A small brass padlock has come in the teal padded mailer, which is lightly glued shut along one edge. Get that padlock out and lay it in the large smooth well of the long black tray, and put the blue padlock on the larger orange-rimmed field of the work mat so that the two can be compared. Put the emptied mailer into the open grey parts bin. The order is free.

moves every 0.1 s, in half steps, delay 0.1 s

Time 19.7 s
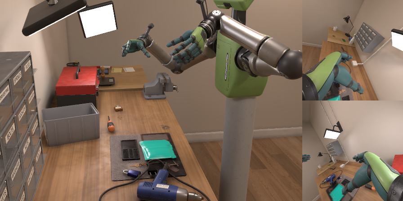C519 R483587677527536411413469461096t515488623i521606624m504606625r487607622l472604602e540628778 L519557553411545493487491599096t515512623i521394624m504394625r487393622l472396602e615564528

hold
Re501484516
Re502458536
R500498500e504442544
Re505440542
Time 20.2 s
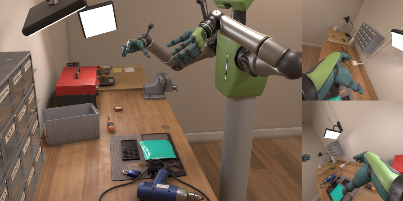C519 R483587677527536411413469461096t515488623i521606624m504606625r487607622l472604602e540624781 L519557553411545493487491599096t515512623i521394624m504394625r487393622l472396602e615564528

R500500500e504440537
Re503444531
R500500500e503446527
Re502452521
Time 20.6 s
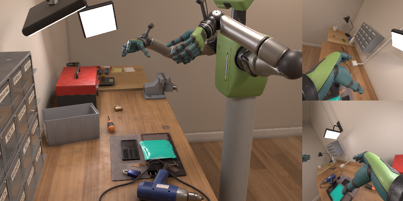C519 R483587677527536411413469461096t515488623i521606624m504606625r487607622l472604602e541609791 L519557553411545493487491599096t515512623i521394624m504394625r487393622l472396602e615564528

hold
hold
R510522465510492510500t500501500i500499500m500499500r500499500l500499500
R518542429519486518500t500505501i500495501m500495500r500495500l500497502
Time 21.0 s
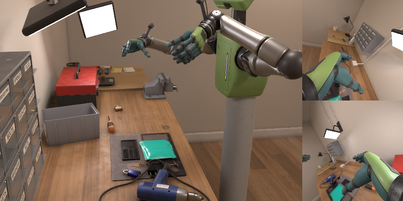C519 R484589675528539412415468459096t515488623i521605624m504606625r487607622l472604602e539606791 L519556554411545493487491599096t515512623i521394624m504394625r487393622l472396602e615564528

R522552413523484523500t500504501i500495501e448504452
R521550417523484523500t500508501i500492501m500493500r500493500l500496502
R523550418523484523500t500507500m500495500l501492504
R522552416523484523500t500508500i500493500m500493500r500493500l501492504
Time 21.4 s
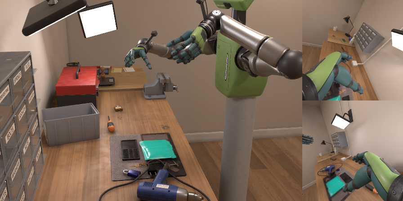C519 R489601657530558424427463443086t515496624i521597626m504599625r488599622l472599605e528608779 L519557553411545493487491599096t515512623i521394624m504394625r487393622l472396602e615564528

R524550417523486523500m500490500r500490500l500494503
R523550418524486522500t500507500i500494500m500488500r500488500l500492503
R521550417524484522500t500506500i500491500m500489500r500490500l500495502
R522550416523484523500t500508500i500493500m500494500l500494501
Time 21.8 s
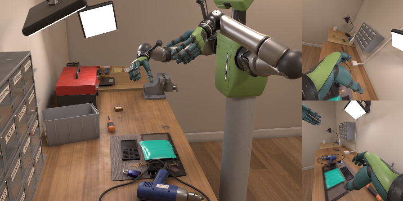C519 R493611641528573437439463430072t515503624i521591626m504588625r488588622l472591609e520608769 L519557553411545493487491599096t515512623i521394624m504394625r487393622l472396602e615564528

R525552415523484523500t500511500i500491500m500495500r500495500l500496500
R526552418521484522500t500507500m500493500r500493500l500495500
R524550417521484522500t500510500i500490500m500495500r500495500l500491500
R525550415523486523500t500505500i500494500m500493500r500493500l500493500
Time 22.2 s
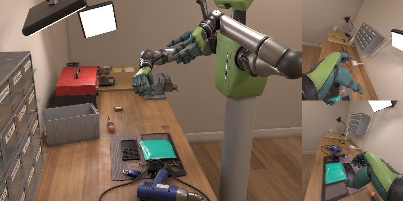C519 R498623624521586454455467417053t515513624i521581626m504580625r488581622l472584609e512608750 L519557553411545493487491599096t515512623i521394624m504394625r487393622l472396602e615564528

R525552415523486523500t500510500i500494500m500495500r500495500l500490500
R525554415523484523500t500510500i500493500m500493500r500493500l500495500
R524552417521484522500t500510500m500489500r500490500l500491500
R524552420521484522500t500510500i500493500m500493500r500493500
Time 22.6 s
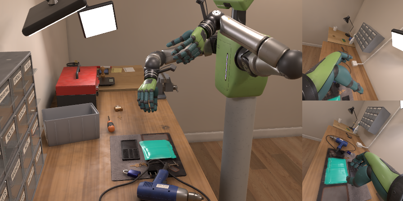C519 R503635606510595472470476408034t515523624i521572626m504573625r488573622l472574610e507606729 L519557553411545493487491599096t515512623i521394624m504394625r487393622l472396602e615564528

R523554426518488520500t500505500i500494500m500495500r500494500
R519558435515490518500t500503500i500494500m500495500r500495500l500495500
R514562449509492511500t500503500i500494500m500495500r500495500l500495500
R511566459505496506500t500499500i500499500m500499500r500496500
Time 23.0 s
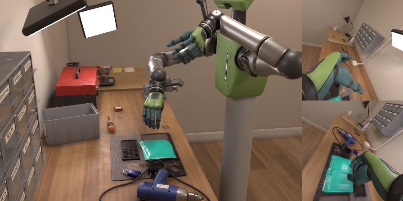C519 R507649590499599486483486403019t515530624i521564626m504564626r488564622l472566610e509605705 L519557553411545493487491599096t515512623i521394624m504394625r487393622l472396602e615564528

R507568469t500508498i500495499m500498499e512508465
R506564475t500501500i500498500m500498500e511504471
R501540484t500506499i500495499m500497500r500499500
Rt501511497i500493498m500496499
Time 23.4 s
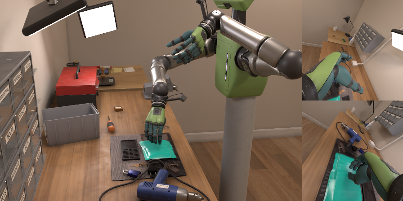C519 R508661585498599487483487402012t515534624i521561625m504562625r488562622l472564609e511607699 L519557553411545493487491599096t515512623i521394624m504394625r487393622l472396602e615564528

Rt500499501i500501500m500499500
Rm500501500
Rt499492502
hold
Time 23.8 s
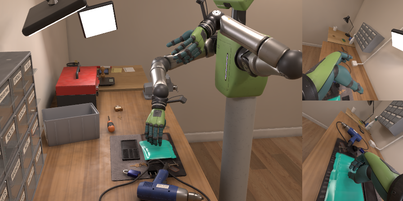C519 R508662584498599486483486402012t515534624i521561625m504561625r488561622l472564609e512608699 L519557553411545493487491599096t515512623i521394624m504394625r487393622l472396602e615564528

R500506500
R500520500
R500528500
R500528500
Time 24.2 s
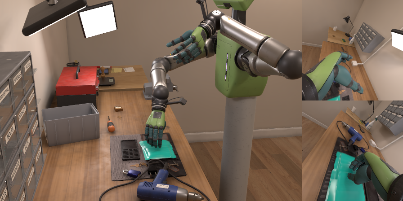C519 R508665584497599487483486402014t515532624i521561625m504561625r488561622l472564609e512609699 L519557553411545493487490599096t515512623i521394624m504394625r487393622l472396602e615564528

R500522500
hold
R499508502
hold
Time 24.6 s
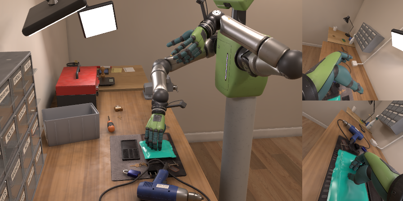C519 R508667584498599486483486402014t515533624i521561625m504561625r488561622l472564609e513610698 L519557553411545493487491599096t515512623i521394624m504394625r487393622l472396602e615564528

hold
R502506501
R504506501
R510506502
R519506504
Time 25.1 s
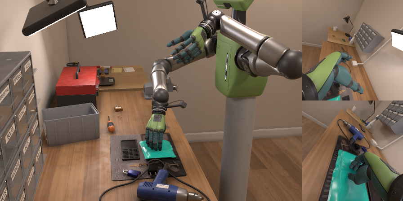C519 R509667584497599486483486402013t514533624i521561625m504561625r488561622l472564609e513610698 L519557553411545493487491599096t515512623i521394624m504394625r487393622l472396602e615564528

R528506505t503499501
R538506505t503498501i500499500
R547506506
R551506507t504496501
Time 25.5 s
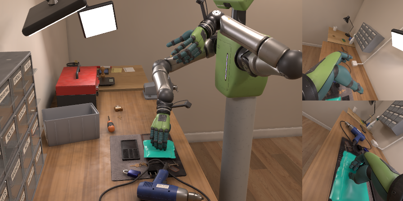C519 R516668585497599486483486402010t513536624i521561625m504561625r488561622l472564609e513612700 L519557553411545493487491599096t515512623i521394624m504394625r487393622l472396602e615564528

R550506508t505495502
R553506508t506494502i500501500
R550506508t506493502
R550506508
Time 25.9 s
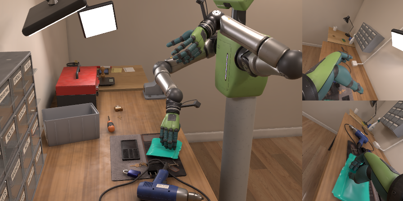C519 R526667587497599486484486402010t514536624i521561625m504561625r488561622l472564609e514614700 L519557553411545493487491599096t515512623i521394624m504394625r487393622l472396602e615564528

R544506506t505492502
R534504504
R524502504t501495501
R515504503
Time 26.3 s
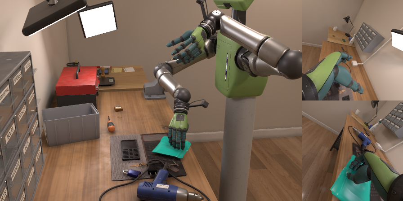C519 R534668588497599486483486402015t518531625i521561625m504561625r488561622l472564609e515616700 L519557553411545493487490599096t515512623i521394624m504394625r487393622l472396602e615564528

Rt500497500
R504504501t499498500
hold
Rt499498500
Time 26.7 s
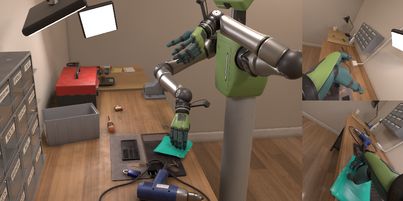C519 R535668588497599486483486402016t516531625i521561625m504561625r488561622l472564609e515617700 L519557553411545493487490599096t515512623i521394624m504394625r487393622l472396602e615564528

R497492500r500501500
R493472500500500503500t499498500
R477466498503502509500t499494500i500506500m500506500r500506500l500506500
R452478496509506518500t499497500
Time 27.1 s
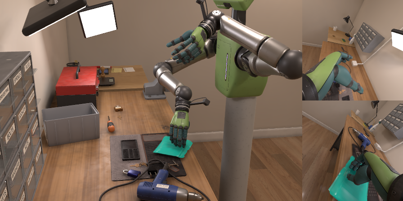C519 R532664588494599487483487402019t516528625i521562625m504562625r488563622l472564609e513613699 L519557553411545493487491599096t515512623i521394624m504394625r487393622l472396602e615564528

R433492495512508525500t499497500i500506500m500506500r500505500l500506500
R426498495512508528500t500495500i500507500m500507500r500507500l500507500
R427500496511506527500t500497500i500504500m500504500r500505500l500504500e501480481
R433502495509506526500t500492500i500508500m500508500r500509500l500508500e507504483
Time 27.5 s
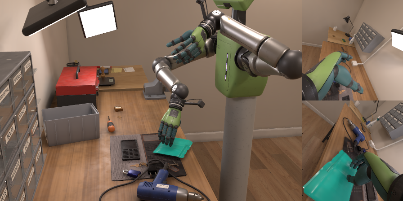C519 R516663587475597497480492402033t515523625i521571625m504571625r488571622l472573610e513607695 L519557553411545493487491599096t515512623i521394624m504394625r487393622l472396602e615564528

R449508496508504520500t500493500i500507500m500507500l500507500e511520488
R472516498505502511500e510520492
R488516499502502504500i500502500m500502500
R497508500
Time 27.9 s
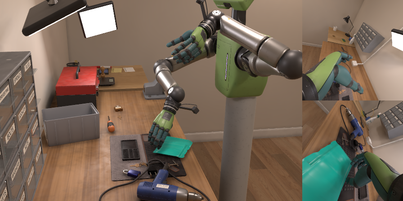C519 R509665587466594501479494402046t515517625i521577625m504577625r488577622l472580610e514610693 L519557553411545493487491599096t515512623i521394624m504394625r487393622l472396602e615564528

hold
hold
hold
R500510500
R500516500
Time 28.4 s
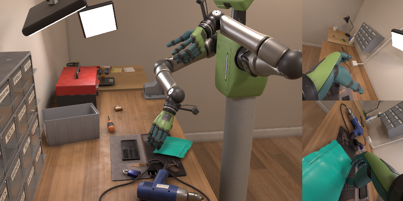C519 R509665587466594502478494403046t515516625i521577625m504577625r488577622l472580610e515610693 L519557553411545493487491599096t515512623i521394624m504394625r487393622l472396602e615564528

R504516498499494502500
R511512495499486502500
R521506495500480500500
R526506494502474501500
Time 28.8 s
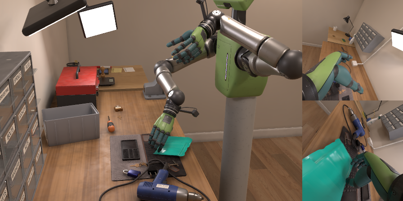C519 R510668586465594499485493401047t513516624i521577625m504577625r488577622l472580610e515611694 L519557553411545493487491599096t515512623i521394624m504394625r487393622l472396602e615564528

R530506492500472500500t503501500
R531504490500470500500t504501500i501501500
R533504491500470500500t504501500
R537504489500470500500t506502500e500496497
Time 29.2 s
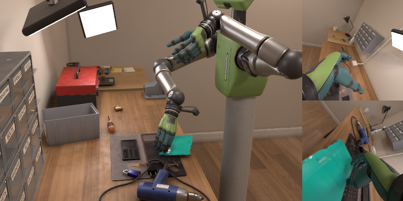C519 R515668584465593492506493400047t512515624i520576625m504577625r488577622l472580610e513608694 L519557553411545493487491599096t515512623i521394624m504394625r487393622l472396602e615564528

R534504490500470500500t506502500e502500497
R531506490500472500500t506502499e497478491
R521506495501482498500i502502500e495470489
Rt506504500i502502501
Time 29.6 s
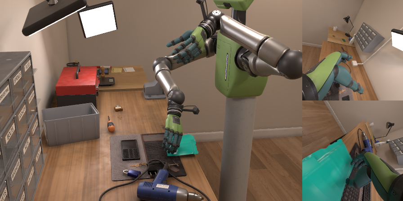C519 R521668582466593485525494403048t513514624i520576625m504577625r488577622l472580610e513604693 L519557553411545493487491599096t515512623i521394624m504394625r487393622l472396602e615564528

Ri502503501
Rt505504501i501501501r500499500l500499500
R508504499t503508500i500498500m500498500r500494500l500494500
R508492499t503510500i500497500
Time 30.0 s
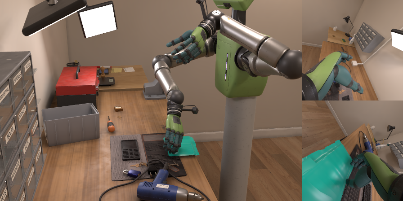C519 R521668582467593485526494404048t513513624i521575625m504577625r488576622l472578610e513604693 L519557553411545493487491599096t515512623i521394624m504394625r487393622l472396602e615564528

R507480500501502498500t503510499l500495500
R505478506500508493500t501508499i500496500m500497500r500496500l500496500e496502509
R511484512499512487500t500507499i500495499m500496500r500496500l500496500e499524519
R517492517500516483500t500507499i500494499m500495499l500496500e501530520
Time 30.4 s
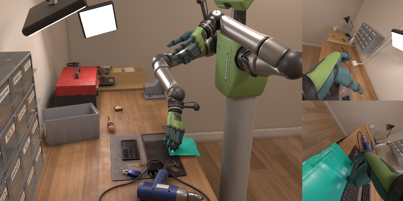C519 R522665583470594486523493403035t515524624i521572625m504574625r488570622l472573610e512603693 L519557553411545493487490599096t515512623i521394624m504394625r487393622l472396602e615564528

R523496519499520480500t500498501i500499500m500499500l500498500
R523498519499522477500t500499501i500498501m500496500
R525498520499522477500t500501500i500500501m500500501r500498500l500498500
R527498521499522477500t501513497i500494499m500496500r500497500
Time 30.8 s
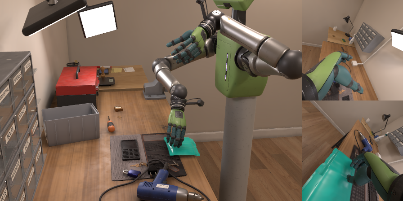C519 R529664588485598489504489401028t515526624i521568626m504570625r488568622l472570610e512610699 L519557553411545493487490599096t515512623i521394624m504394625r487393622l472396602e615564528

R525500520500522478500t500503500i500496500m500497500r500495500l501495500
R522504518499518480500t499501501i500495500m500495500r500495500l501495500
R517508514499514484500t499498502i500497500m500495500
R510514510500510490500t499501501i500497500m500495500
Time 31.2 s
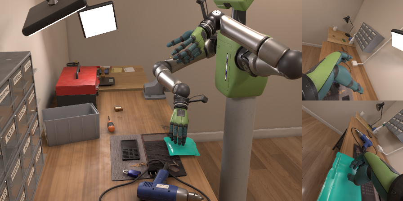C519 R534664592497599489490489401020t515530624i521563625m504566625r488563622l473565610e513614702 L519557553411545493487490599096t515512623i521394624m504394625r487393622l472396602e615564528

R505518503t500501500i500499500m500499500
R502514501t501510497i500494499m500498499r500496500l500496500
R500506500t500501500i500499500m500498500r500499500l499500500
Rt500504499i500498499m500499500r500496500l500496500
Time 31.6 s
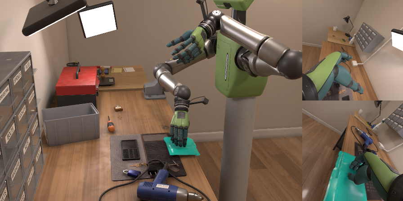C519 R535667592499599490487490401009t516536623i521558625m504562625r488559622l473562610e514617703 L519557553411545493487490599096t515512623i521394624m504394625r487393622l472396602e615564528

Rt501507498i500497499m500498500
R500502500t501512496i500494498m500497499r500497500l500496500
R498510499t501509497i500496499
R498518499t500503499r500499500
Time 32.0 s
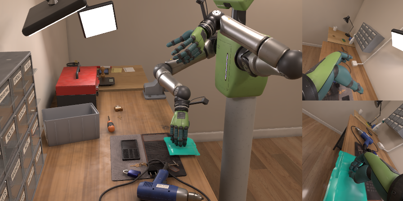C519 R535667592499599490487490401000t516543621i521555624m504560624r488557622l472559610e514617703 L519557553411545493487491599096t515512623i521394624m504394625r487393622l472396602e615564528

R500522500t499489504i500506502m500502501r500505500l500505500
R502522501
R500500500t499488503i501508502m500503502r500507500
Rt499486504m500504503r499507501
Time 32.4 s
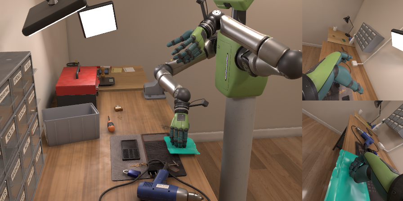C519 R535669592499599489487489402000t515543622i520556624m504559624r488558621l472563610e515619703 L519556554411545493487491599096t515512623i521394624m504394625r487393622l472396602e615564528

Rt499486503i501507502
R499504502500500500500t499489502r500500501
Rr500498500
Rt500490502m499502500
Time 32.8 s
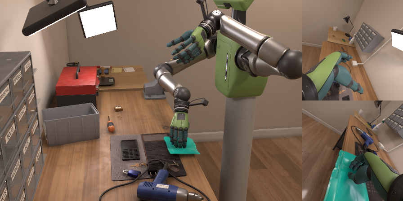C519 R535668592499599489487489401013t515534624i521562626m504561626r487563622l472563610e514618703 L519557553411545493487491599096t515512623i521394624m504394625r487393622l472396602e615564528

Rt500491502
R499508502i500502500
R500516503i500501500
R500524503
R500528503
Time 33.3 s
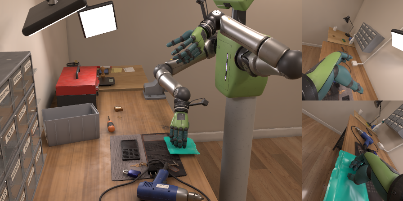C519 R535668592499599489487489402015t515532624i521563626m503562626r487562621l472563610e514618703 L519557553411545493487491599096t515512623i521394624m504394625r487393622l472396602e615564528

R499530502i500500501m501500500
hold
Rt500493502i499500500
Ri499500500m500499500
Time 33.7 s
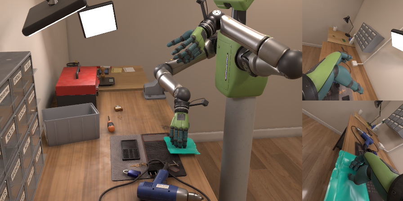C519 R535669592499599489487489401015t514532624i521562626m504562626r487562621l472563610e514618703 L519556554411545493487491599096t515512623i521394624m504394625r487393622l472396602e615564528

hold
Ri500499500
R498530503t501493503
hold
Rt502494502i501499499 L497500498
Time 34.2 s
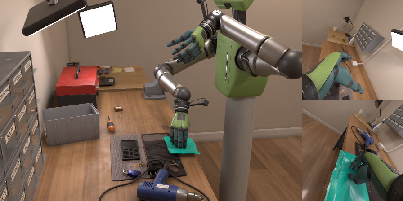C519 R535668592499599489487489401014t514532625i520561626m504561626r487562621l472563610e514618702 L519556554411545493487491599096t515512623i521394624m504394625r487393622l472396602e615564528

L494498498500504503500
R498530503 L490494498501508506500
Rt502494501m500499500 L488490496501510508500
L483486496499514512500
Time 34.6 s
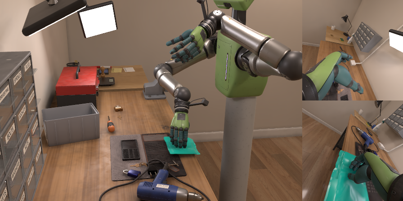C519 R535668592499599489487489401013t514532625i521560625m504561625r487562621l472563610e514618702 L518555554409542497492490599096t515512623i521394624m504394625r487393622l472396602e616566528

Rt503494501 L482480495500518514500
L482478495500520517500
L482474495498522520500
L481470492496524524500
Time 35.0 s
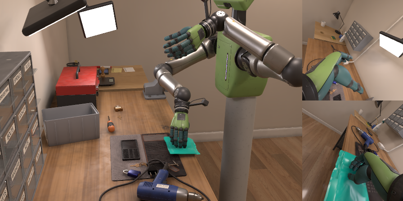C519 R535668592499599489487489401013t514532624i521560625m504560625r487562621l472563610e514618703 L514549553405530511508491599096t515512623i521394624m504394625r487393622l472396602e620572527

Ri499500501 L484470489494526525500
L486472488491526528500
L489476485489526529500
Rt503494502i500501500m500501499 L494482481487524530500
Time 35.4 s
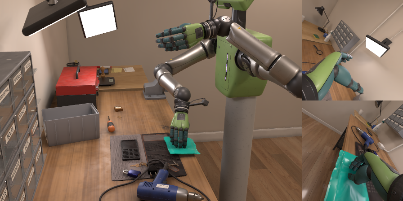C519 R535668592499599489487489401013t514532624i521560626m504560625r487562621l472563610e514618703 L511542552405512528528501596096t515512623i521394624m504394625r487393622l472396602e625583527

L500490476485522531500e526572508
Rt504495502 L504500473484520530500
Rm500500501 L508512471481518531500
Rm500500501 L515524471478516531500
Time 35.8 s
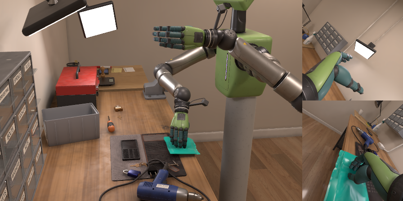C519 R535668592499599489487489401013t515533625i521561626m504561624r487562621l472563610e514618703 L511541548408497540539519590096t515512623i521394624m504394625r487393622l472396602e630594529

Ri500501500 L524532473478512531500
L528542473477510530500
Rt504494501 L533552477473508528500
L537562479470504525500
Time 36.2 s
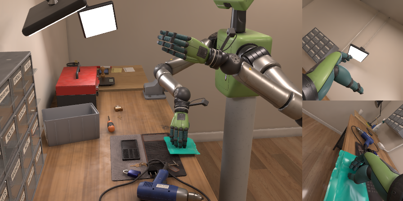C519 R535668592499599489487489401013t515533625i521561625m504561625r487562621l472563610e514618703 L517548543414486549539543581096t515512623i521394624m504394625r487393622l472396602e637611535

L537574485465498522500
L537590489460494519500
L532608496454492514500
L529622501448488508500
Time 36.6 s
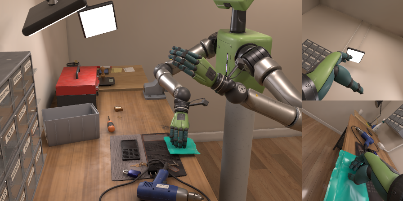C519 R535669592499599489487489401013t515533624i521561625m504561625r487562621l472563610e514618703 L526569541415489551528573563096t515512623i521394624m504394625r487393622l472396602e648625547

L528638505443486502500
Rt504495502 L529646511440488495500
L530650516440490492500e544504535
L533642518445492491500e539500532
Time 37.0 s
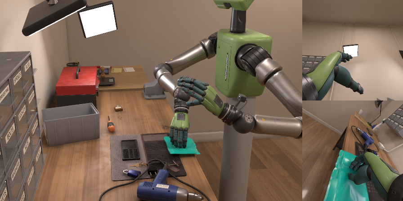C519 R535669592499599489487489401013t515533624i521561625m504561625r487562621l472563610e514618703 L532597542410508543524591533096t515512623i521394624m504394625r487393622l472396602e655629555

L535630520451496490500e535496527
L532614520458500490500e530494521
L529592518466502493500e523494516
L527570514475502494500
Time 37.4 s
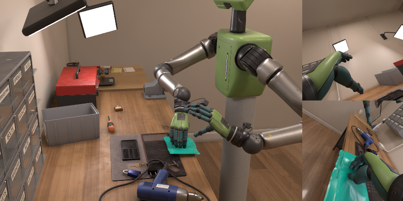C519 R535669592499599489487489401013t515533624i521561625m504561625r487562621l472563610e514618703 L540624547410527534530596501096t515512623i521394624m504394625r487393622l472396602e663629561

Ri501500500 L520552509482502495500
Rt505495502 L511528505488502496500
L503512502
hold
